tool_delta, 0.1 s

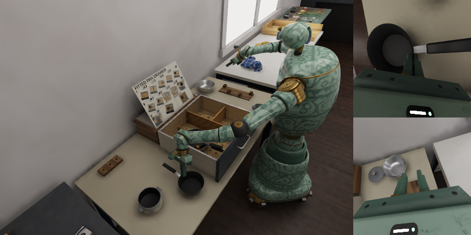R 364 820 1660, -55 69 48, 65 0 76, 26. L -42 983 720, -3 92 -40, -55 32 77, 3. Base. Camera 1768, -5 63 78, 100 8 0

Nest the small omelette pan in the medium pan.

R500500500 L506492475503498492497 B500500500
